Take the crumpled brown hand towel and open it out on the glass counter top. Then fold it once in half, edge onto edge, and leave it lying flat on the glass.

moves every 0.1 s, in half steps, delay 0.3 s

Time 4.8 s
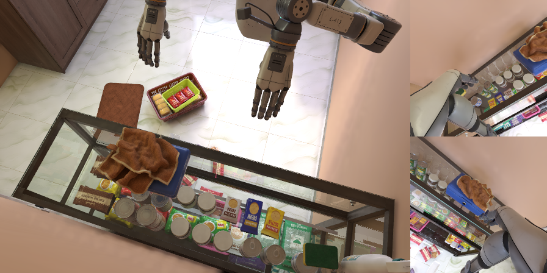C566 R456683410500600500471500404096t515488623i521606624m504606625r487607622l472604602e438669487 L530663353500600501529499596096t515512623i521394624m504394625r487393622l472396602e599641385

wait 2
R502502501501502496500
R507506502503506489500
R511512503507508481500
R518514503509512472500
R521516506511518466500
R525516507513522459500e503482516
R529514508515526452500e503482512
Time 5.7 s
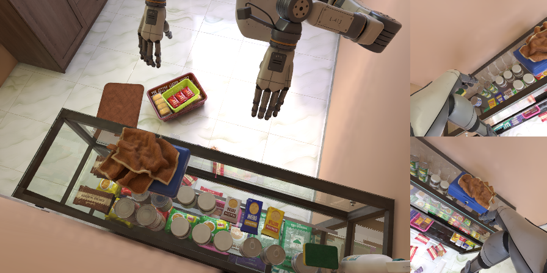C566 R459685411510599503467506406096t515488623i521606624m504606625r487607622l472604602e438669487 L530663353500600501529499596096t515512623i521394624m504394625r487393622l472396602e599641385

R531510507519532446500e502484508
R533506505525538443500e502488508
R534500502529544437500e504486507
R531494499533548434500e504484505
R527486494538554430500e503482503
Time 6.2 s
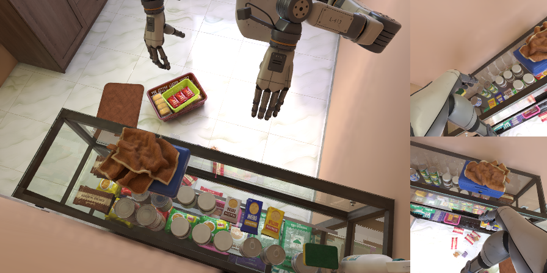C566 R468688413553584509454538419096t515488623i521606624m504606625r487607622l472604602e439665490 L530663353500600501529499596096t515512623i521394624m504394625r487393622l472396602e599641385

R521478485543558429500e502480501
R514472477547562426500e502478501
R504468472553564424500e503474495
R492464465558566422500e502476493
R481466456562566421500e502478491
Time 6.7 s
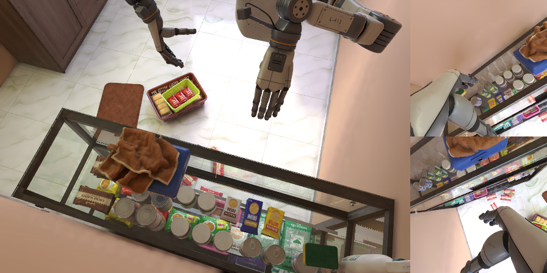C566 R477683410594533491466587464096t515488623i521606624m504606625r487607622l472604602e439660491 L530663353500600501529499596096t515512623i521394624m504394625r487393622l472396602e600641385

R468468449564566420500e502474485
R457470446566564420500
R448476444567560417500
R439482443567558416500
R432486445565554416500
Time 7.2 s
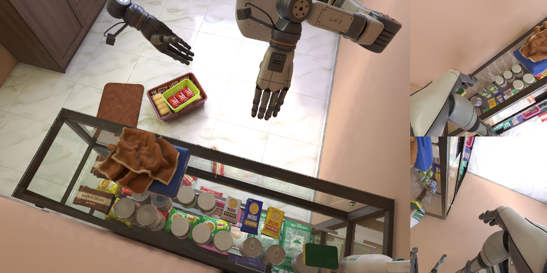C566 R471672397576486437534591521096t515488623i521606624m504606625r487607622l472604602e440653488 L530664353500600501529499596096t515512623i521394624m504394625r487393622l472396602e599641385

R428490446560552415500e501482477
R426498449556550415500e502480472
R423502452552546414500
R425504458546540415500
R428504461540538417500
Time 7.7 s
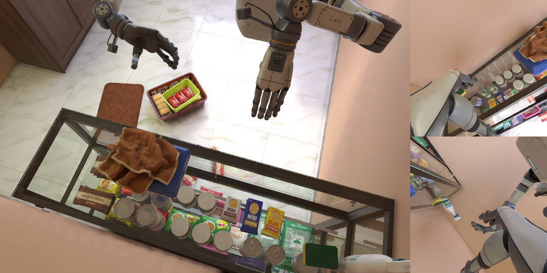C566 R451669380522497402596518521096t515488623i521606624m504606625r487607622l472604602e440648481 L530663353500600501529499596096t515512623i521394624m504394625r487393622l472396602e599641385

R431506464535536421500e502494470
R435508469530532424500e501494468
R438508473523528429500e502498470
R443508475517526432500e500502473
R449508477513524438500e501504477
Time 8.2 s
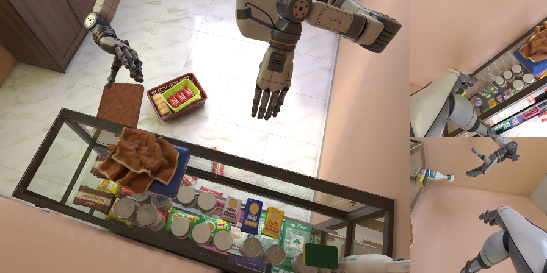C566 R430672370497531405580444479096t515488623i521606624m504606625r487607622l472604602e440646472 L530663353500600501529499596096t515512623i521394624m504394625r487393622l472396602e599641385

R455506482509520445500e500506479
R461506487507516452500e501506481
R466506489505514461500e500506485
R472506490503512468500e502502487
R479504492503510474500
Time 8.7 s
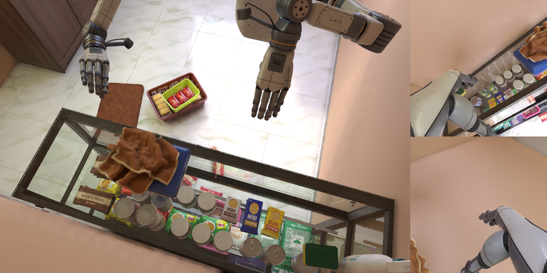C566 R416674364501545411530415457096t515488623i521606624m504606625r487607622l472604602e441648465 L530663353500600501529499596096t515512623i521394624m504394625r487393622l472396602e599641385

R484504496501506481500
R491502498499504490500
hold
hold
R500498500500500500500
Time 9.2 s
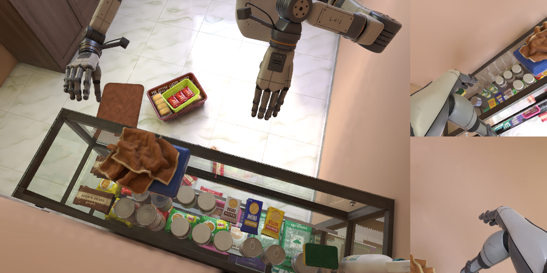C566 R410676362505547412503412453096t515488623i521606624m504606625r487607622l472604602e441649463 L530663353500600501529499596096t515512623i521394624m504394625r487393622l472396602e599641385

R500500500
hold
R500506500e502504499 L500506500e500506500
R500518500e502516499 L500518500e500518500
R500532500e500530500 L500532500e500532500
R500544500e500540500 L500542500e502540499
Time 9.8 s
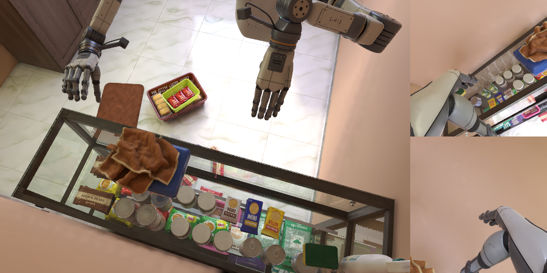C566 R410676362505547412502412453096t515488623i521606624m504606625r487607622l472604602e441649463 L530664353500600501529499596096t515512623i521394624m504394625r487393622l472396602e600642385

R500552500e499546498 L500552500e503546497
R499544498e499542498 L500546500e502542499
R499542498e500540500 L500542500e500540500
R500538500e501538502 L500536500e498538501
R500536500e501538502 L500536500e498538501
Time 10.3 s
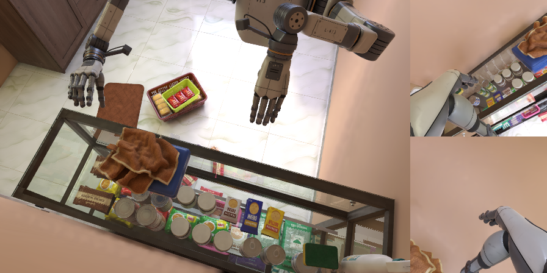C566 R410687362505547412503412453096t515488623i521606624m504606625r487607622l472604602e440659462 L530675353500600501529499596096t515512623i521394624m504394625r487393622l472396602e600652385

R500536500e501538502 L500538500e500540500
R500538500e500538500 L500538500e500540500
R500538500e500538500 L500538500e500538500
R500538500e500538500 L500538500e500538500
R500538500e501536502 L500536500e500536500
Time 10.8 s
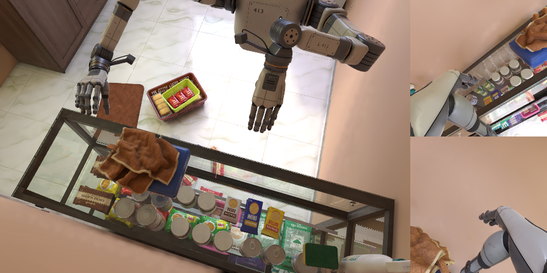C566 R410697362505547412503412453096t515488623i521606624m504606625r487607622l472604602e440670462 L530685353500600501529499596096t515512623i521394624m504394625r487393622l472396602e600663385

R500536500e501534502 L500534500e500534500
R500528500e501530502 L500526500e499530502
R500514500e503520503 L500514500e497522503
hold
hold
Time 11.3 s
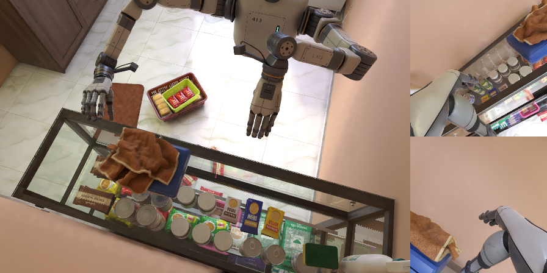C566 R410707362505547412503412453096t515488623i521606624m504606625r487607622l472604602e440680462 L530695353500600501529499596096t515512623i521394624m504394625r487393622l472396602e600673385

L500502500
hold
hold
hold
R497500503502502499500
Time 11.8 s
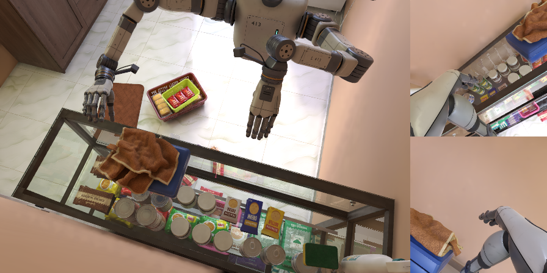C566 R410708362505547412503412453096t515488623i521606624m504606625r487607622l472604602e441681462 L530696353500600501529499596096t515512623i521394624m504394625r487393622l472396602e599674385

R490500509504504499500
R486500515506506500500
R482500518508508500500e498498528
R479500521508512500500e496502535
R478502525510514499500e495502539
R478504530512514498500e497500540
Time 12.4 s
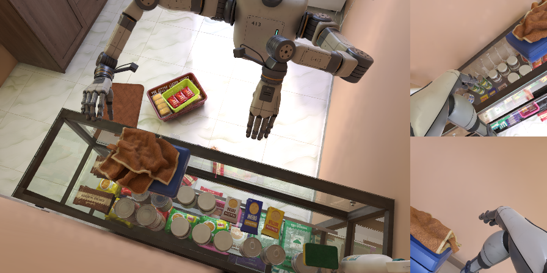C566 R408708364502550413501413450096t515488623i521606624m504606625r487607622l472604602e440680466 L530696353500600501529499596096t515512623i521394624m504394625r487393622l472396602e599674385

R478508530512514497500e498506542
R478510530512516497500e497514545
R481512528512516497500e497520545
R487512527512516497500e499522544
R492514523510516497500e499526540
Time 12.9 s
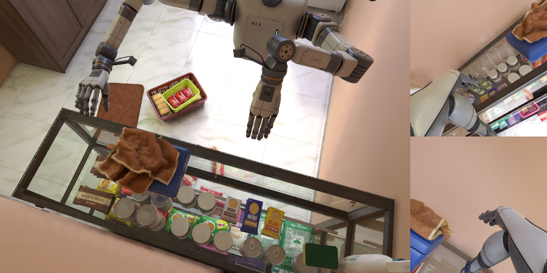C566 R401710372492558419492419442096t515488623i521606624m504606625r487607622l472604602e439682478 L530696353500600501529499596096t515512623i521394624m504394625r487393622l472396602e599674385

R499512517508514498500e500528535
R505510509508514498500e498536528
R509504502506512498500e498540521
R514500498504510499500
R517496493504510501500
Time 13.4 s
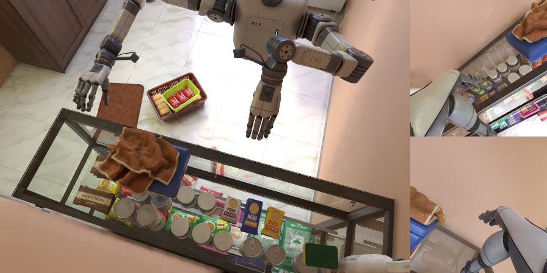C566 R398713378482566427480425437096t515488623i521606624m504606625r487607622l472604602e439689488 L530696353500600501529499596096t515512623i521394624m504394625r487393622l472396602e599674385

R519490488502510501500
R521484487499508502500
R523480485497508503500
R523476485497508503500e497528488
R521476487497506503500e497516490
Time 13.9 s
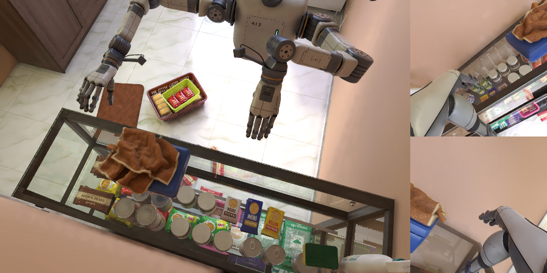C566 R403712376475568431474427437096t515488623i521606624m504606625r487607622l472604602e438700489 L530696353500600501529499596096t515512623i521394624m504394625r487393622l472396602e599674385

R517476489497504503500e498516486
R514482492499502502500e498516488
R510484493499502502500e498504492
R507492496e499502498
R502496499
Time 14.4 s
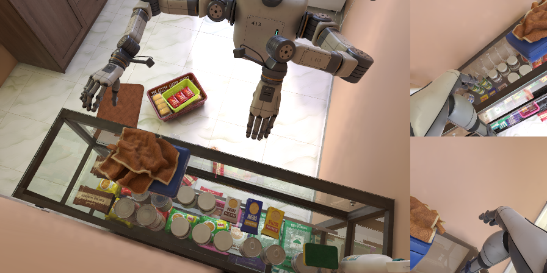C566 R408706372469565431473424441096t515488623i521606624m504606625r487607622l472604602e438706486 L530696353500600501529499596096t515512623i521394624m504394625r487393622l472396602e599674385

hold
R500500500498500501500
hold
Rt500502501i500498501m500498500r500498500l500498501
R499504496498498501500t500512501i500488501m500488500r500488500l500491505
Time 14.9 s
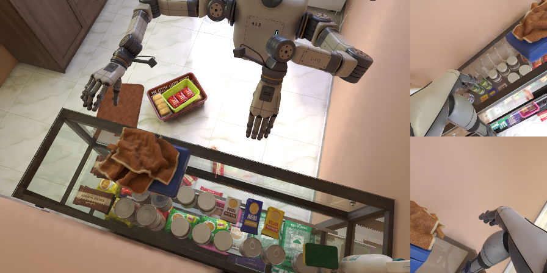C566 R409704372468565431473424441096t515488623i521606624m504606625r487607622l472604602e438706486 L530696353500600501529499596096t515512623i521394624m504394625r487393622l472396602e599674385

R500510492494496502500t500511501m500488500r500488500
R497520482488490503500t500513500i500489500m500488500r500489500l501493503
R496528474483484505500t500512500i500489500m500488500r500488500l501489503
R495536468479480506500t500513500i500488500m500488500r500488500l500488502
R494542466475478507500t500506500i500489500m500488500r500488500l499491500
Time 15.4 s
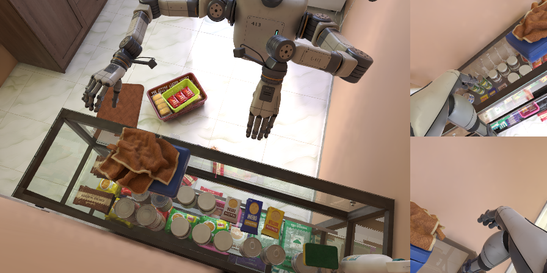C566 R409706370469561427475421444080t515499624i521594625m504595625r488595622l472596607e438709485 L530696353500600501529499596096t515512623i521394624m504394625r487393622l472396602e599674385

R495542464473478508500t500504500i500496500m500495500r500495500l499497499
R495542462475478507500t500503500i500497500m500496500r500497500l500499499
R497532461479480506500t500504500
R498524465482484503500t500501500m500499500
R500516465488488502500t500507499i500495499m500498499r500499500
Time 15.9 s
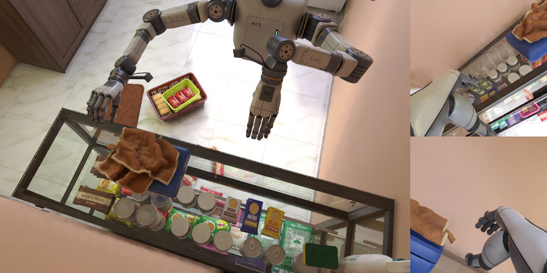C566 R408716361482543411490410459052t515512624i521579626m504579625r488580622l472581609e441726474 L530696353500600501529499596096t515512623i521394624m504394625r487393622l472396602e599674385

R500508466492492502500t500501500i500499500m500500499
R500504466494494502500i500501500m500501500
R499504467494494500500
R499504467494492500500m500500501
R500504471494494500500
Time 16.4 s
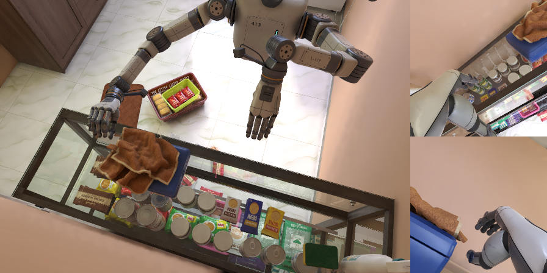C566 R409720350492531405498405469044t515517624i521576625m504577625r488578622l473580609e444729459 L530696353500600501529499596096t515512623i521394624m504394625r487393622l472396602e599674385

R499502477496496501500
R500502485498498501500
R500502492
hold
hold
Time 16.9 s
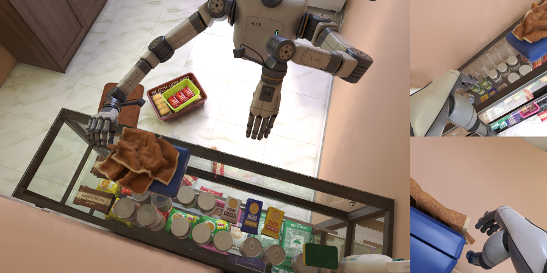C566 R409721343498526403500403474047t515516624i521578625m504578626r488578622l473580609e448726446 L530696353500600501529499596096t515512623i521394624m504394625r487393622l472396602e599674385

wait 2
R502498499t500505500i500495500m500494500r500495500l500494500
R506496498
R508496500t500505500i500495500m500494500r500495500l500494500
R508498500t500504500i500495500m500494500r500495500l500494500
R506498500t500504500i500495500m500494500r500495500l500495500
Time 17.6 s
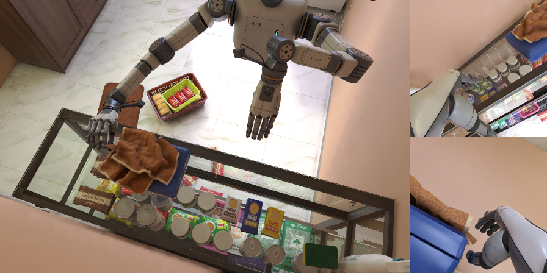C566 R410721342498526403500403474041t515518624i521575625m504574626r488576622l473577609e448726446 L530696353500600501529499596096t515512623i521394624m504394625r487393622l472396602e599674385

R504498501t500504500i500495500m500494500r500495500l500495500
R504496501t500504500i500495500m500494500r500494500l500495500
Rt500505500i500495500m500494500r500494500l500495500
R504498501t500505500i500495500m500494500r500494500l500495500
R504498501t500505500i500495500m500494500r500494500l500495500
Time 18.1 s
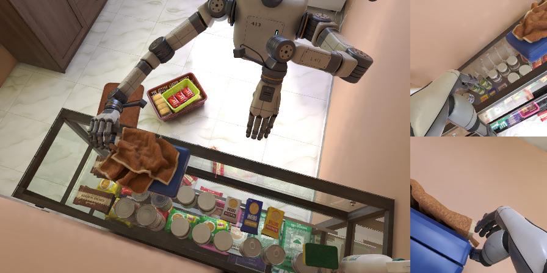C566 R411720342498526403500403474026t515525624i521567625m504565626r488568622l472568609e448727448 L530696353500600501529499596096t515512623i521394624m504394625r487393622l472396602e599674385

R502496501t500505500i500495500m500494500r500494500l500495500
R504496501t500505500i500495500m500494499r500494500l500495500
R504498501t500505500i500495500m500494499r500494500l500495500
R504498501t500505500i500495500m500494500r500494500l500495500
Rt499505500i500494500m500495500r500494500l501495500
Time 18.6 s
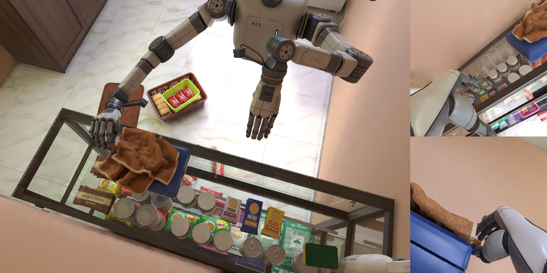C566 R412719342498526403500403474010t515532625i521559626m504555626r488558622l472560609e447728449 L530696353500600501529499596096t515512623i521394624m504394625r487393622l472396602e599674385

Rt499506500i500494500m500496500r500494499l501495500
Rt499506500i500493499l500495500
Rt500508499l500496500
Rt500512496i499492497m500496498r500499500
Rt502527489i498484494m501492496
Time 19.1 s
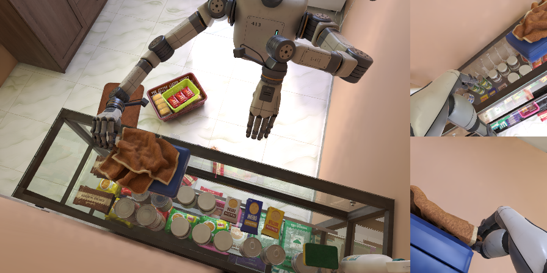C566 R413719342498526403500403474000t515537626i521553626m504549626r487548622l473552609e447728450 L530696353500600501529499596096t515512623i521394624m504394625r487393622l472396602e599674385

Rt505540478i497476489m501488493
Rt506543475i497474487m501489493
hold
R500498500 Lt500495501i500505501m500506500r500506500l500504502
R502490499 L504500499499498502500t500489501i500512501m500512500r500512500l500509505
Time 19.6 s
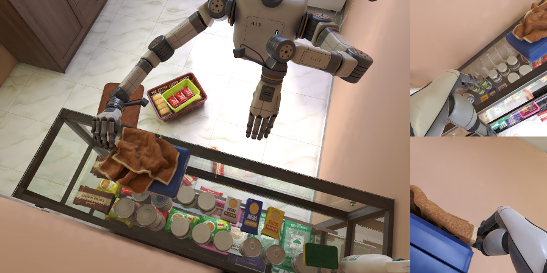C566 R413719342498526403500403474000t515540625i522552626m505545625r487547621l472549609e447728450 L530696353500600501529499596096t515512623i521394624m504394625r487393622l472396602e599674385

R502478499 L508502498499496504500t500487501i500514501m500512500r500512500l500507504
R504460501 L513504496498492509500t500488500i500511500m500512500r500512500l501506503
R506444500 L517506493496486514500t500488500i500511500m500512500r500512500l501510503
R508430500 L521506492494484516500t500495500i500502500m500502500r500506500l500507502
R510424499 L524506491495484518500t501481499i500510500m500505500r500505500l500507501
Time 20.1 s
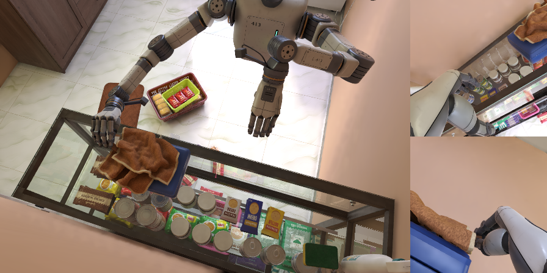C566 R413714342498526403500403474000t515541625i521552626m505545625r487547621l472549609e446727451 L531696353496600500525501597074t515498625i521410626m504408625r488408622l472405607e602675385

R516418497 L527508492496482520500t500495500i500502500m500502500r500502500l500503500
R523414493500502500500 L527508492496480520500t501484498i500510499m500507499
R528406490500504500500 L528508490494480521500t499507500i500498500m500502500
R533404486500506500500 L528510490494480523500i500497500
R535402485500506500500 L530510489494478523500e541514511
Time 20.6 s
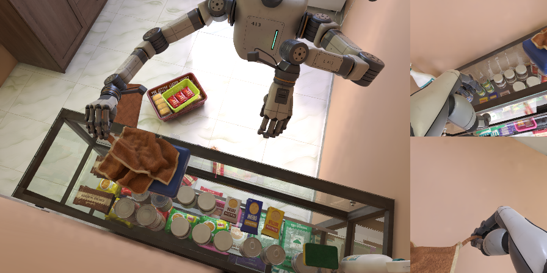C566 R417693341497526403499403474000t515541625i521552626m505545625r487547621l472549609e442718453 L537698350480598493508509599048t516481624i521420626m504417625r488416622l473415609e612680386

R537402485500506500500 L531510491494476523500
R535402485500506500500 L531510491494478523500
R537404485500506500500 L530510489494478523500
R545410482500508500500 L528510490494478523500
R554418478500508500500 L527510492494480523500
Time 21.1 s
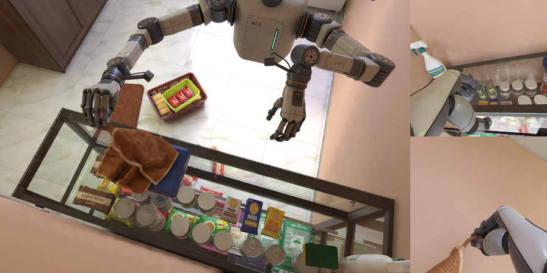C566 R426666337492526404498403474000t515541625i521552626m505545625r487547621l472549609e441701451 L545701347462591481485514598056t515489624i521417626m504418625r488416622l473415609e623685389

R569430471500508500500 L527510492494480521500
R580442466500510500500 L526510490494480521500
R585450464500512500500 L524510491496480520500
R589452461500512500500 L525510493496482520500
R589458463500510500500 L525510493495482518500
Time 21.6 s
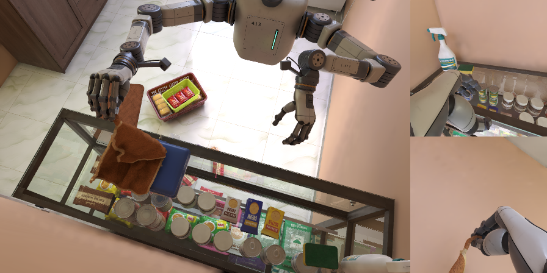C566 R442645330484526405496403474000t515541625i521552626m505545625r487547621l472549609e446683444 L552703344450580467463515592057t515489624i521417626m504418625r488416622l473415609e631691392

R587464464500510500500 L522510491495482518500
R584474467500508500500 L521508492495482518500
R585486469500506500500e555478459 L521508494495484518500
R583496469500506500500e555484461 L521508494495484518500
R581502472498506501500i497474487e555490461 L521508494494484516500
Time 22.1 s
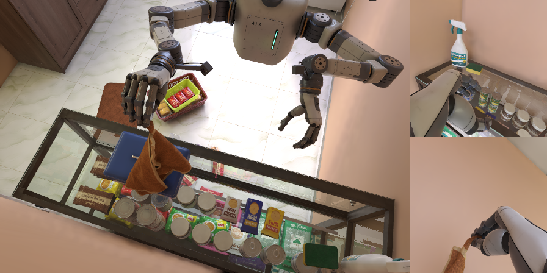C566 R466635320475526407493404475000t515541625i521552626m505545625r487547621l472549609e460675430 L558705341443568453445511583057t515489624i521417626m504418625r488416622l473415609e635695395

R579508472500506500500 L519508492496484516500
R577508473500506500500 L519510492496484516500
R576506473500506500500 L517508495496486516500
R566506476501506502500 L515508495496488514500
R547504484 L512504497497490509500
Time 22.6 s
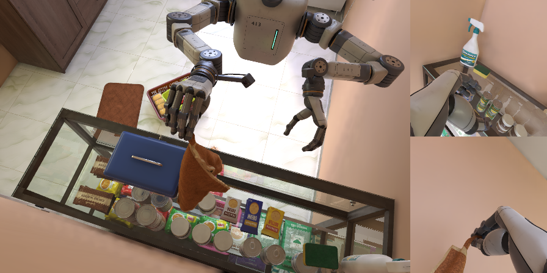C566 R488635313470526408492403475000t515541625i521552626m505545625r487547621l472549609e476672420 L563707339442556442431505573057t515489624i521417626m504418625r488416622l473415609e638698397

R528502490500502500500 L508502498500494506500
R513500496
L501500498500498500500
hold
hold
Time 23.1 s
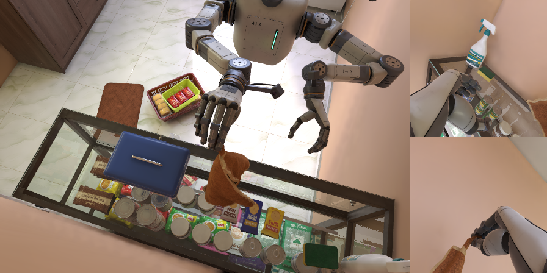C566 R500636309466526409491403475000t515541625i521552626m505545625r487547621l472549609e488672415 L566708338442550436426500567057t515489624i521417626m504418625r488416622l473415609e639700398

hold
hold
hold
hold
hold
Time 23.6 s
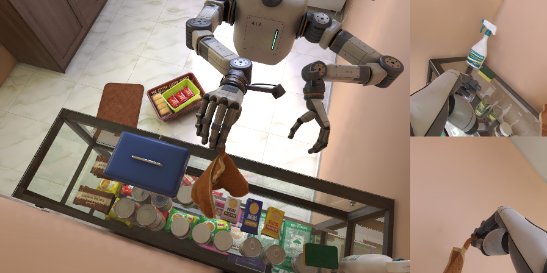C566 R500636309467526409491403476000t515541625i521552626m505545625r487547621l472549609e487672415 L566708338442550436426500567057t515489624i521417626m504418625r488416622l473415609e639700398

hold
hold
hold
hold
hold
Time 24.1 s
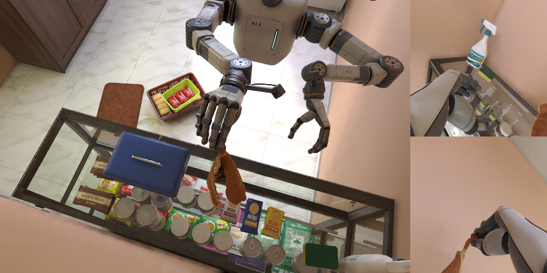C566 R500636309467526409491403476000t515541625i521552626m505545625r487547621l472549609e487672415 L566708338442550436426500567057t515489624i521417626m504418625r488416622l473415609e639700398

hold
hold
hold
hold
hold
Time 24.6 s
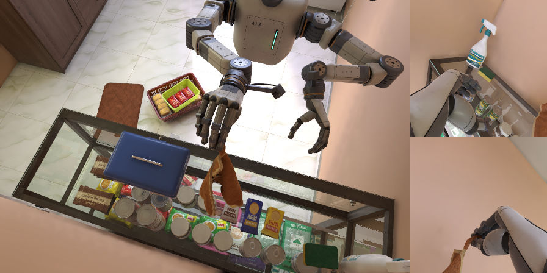C566 R500636309467526409491403476000t515541625i521552626m505545625r487547621l472549609e487672415 L566708338442550436426500567057t515489624i521417626m504418625r488416622l473415609e639700398

hold
hold
hold
hold
hold
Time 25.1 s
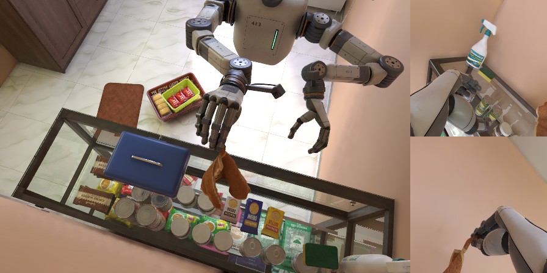C566 R500636309467526409491403476000t515541625i521552626m505545625r487547621l472549609e487672415 L566708338442550436426500567057t515489624i521417626m504418625r488416622l473415609e639700398

hold
hold
hold
hold
hold
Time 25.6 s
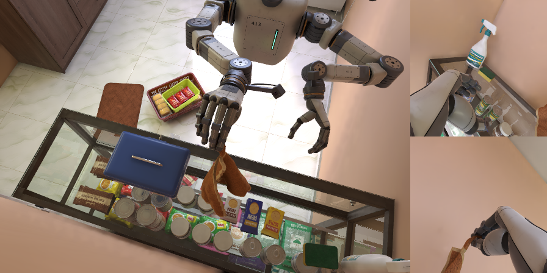C566 R500636309467526409491403476000t515541625i521552626m505545625r487547621l472549609e487672415 L566708338442550436426500567057t515489624i521417626m504418625r488416622l473415609e639700398

hold
hold
hold
hold
hold
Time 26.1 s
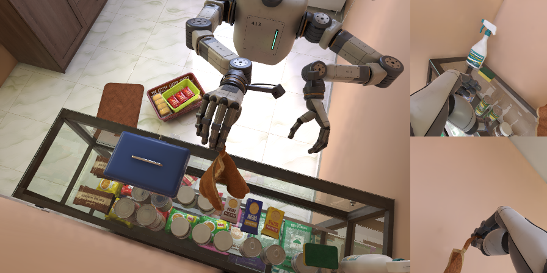C566 R500636309467526409491403476000t515541625i521552626m505545625r487547621l472549609e487672415 L566708338442550436426500567057t515489624i521417626m504418625r488416622l473415609e639700398

hold
hold
hold
hold
hold
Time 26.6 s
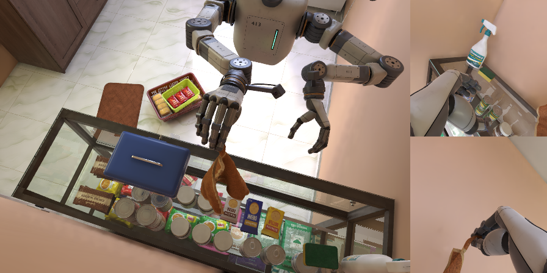C566 R500636309467526409491403476000t515541625i521552626m505545625r487547621l472549609e487672415 L566708338442550436426500567057t515489624i521417626m504418625r488416622l473415609e639700398

hold
hold
hold
hold
hold
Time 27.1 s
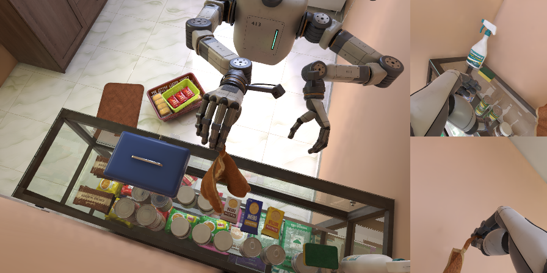C566 R500636309467526409491403476000t515541625i521552626m505545625r487547621l472549609e487672415 L566708338442550436426500567057t515489624i521417626m504418625r488416622l473415609e639700398

hold
hold
hold
hold
L488502502499502502500
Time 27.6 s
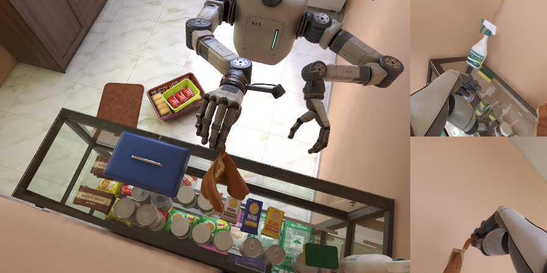C566 R500636309467526409491403476000t515541625i521552626m505545625r487547621l472549609e487672415 L566708338442550436426500567057t515489624i521417626m504418625r488416622l473415609e639700398

L473502502497504505500e484496488
L452504502495506506500
L435506500492508509500
L421510502492510509500
L413508503493512511500e439510462
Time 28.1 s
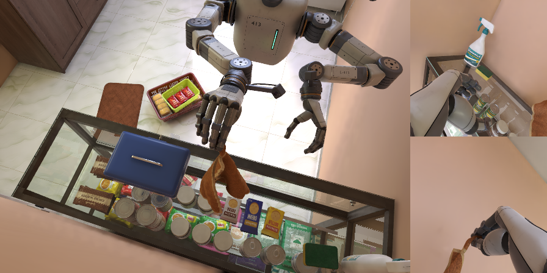C566 R500636309467526409492403476000t515541625i521552626m505545625r487547621l472549609e487672415 L560708338439547436427500569057t515489624i521417626m504418625r488416622l473415609e636700395

L411506501491512511500e435522465
L411506501489512512500e433546470
L413508501491510511500e426564476
L415508502491510511500e429570486
L419508501493510511500e434568495
